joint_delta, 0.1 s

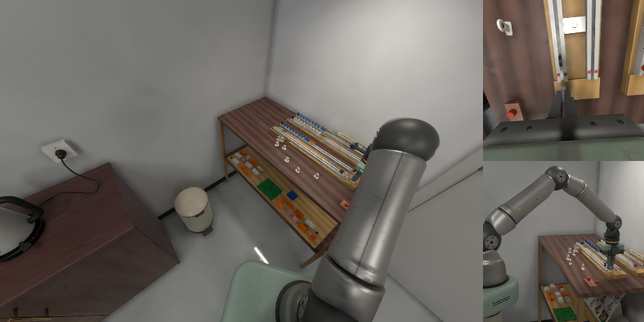R joints 12 50 -14 82 14 50 96, 607 -221 877, 0 0 -100, 80 -60 0, 4. Torso joints 536. Base. Camera 8 171 1545, 63 18 -75, 27 -96 0

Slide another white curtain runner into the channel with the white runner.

R500504500499501496500496 B500500500
